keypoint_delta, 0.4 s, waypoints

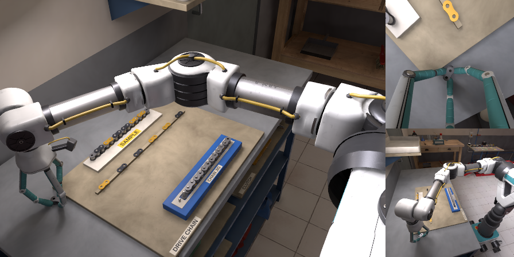R -370 681 521, 0 100 1, -16 1 -99, 18, tips 0 -14 199, 13 8 199, -14 9 199. Base. Camera 694, -2 65 76, 100 3 0

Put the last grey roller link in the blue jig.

R505475501498500483502500513t500504500i494494498m505496498 B500500500
